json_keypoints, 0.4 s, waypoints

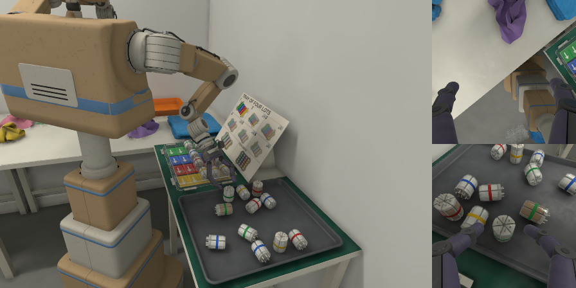R 135 -458 74, -37 -66 -66, -87 49 0, 57, tips 0 -37 146, 0 37 147. L 413 230 373, 0 0 -100, 0 -100 0, 126, tips 0 75 146, 0 -74 147. Base. Camera -632 -662 634, 85 28 -45, 34 -94 5
{"right": {"points": [179.7, -378.8, 152.7, 168.5, -476.7, 74.0, 101.3, -438.5, 74.1], "thumb": [0.0, -37.2, 146.2], "index": [0.0, 36.7, 146.7]}, "left": {"points": [413.2, 229.7, 493.2, 413.0, 156.6, 373.3, 413.0, 302.7, 373.2], "thumb": [0.0, 74.6, 146.0], "index": [0.0, -74.0, 146.6]}, "base": [0.0, 0.0, 0.000]}

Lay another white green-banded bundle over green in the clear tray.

{"right": {"points": [175.3, -386.5, 126.8, 159.7, -481.6, 47.9, 101.8, -448.8, 47.9], "thumb": [0.0, -32.1, 145.0], "index": [0.0, 29.4, 145.5]}, "left": {"points": [413.2, 229.7, 493.2, 413.1, 156.6, 373.2, 413.1, 302.7, 373.1]}, "base": [0.1, 0.0, 0.000]}
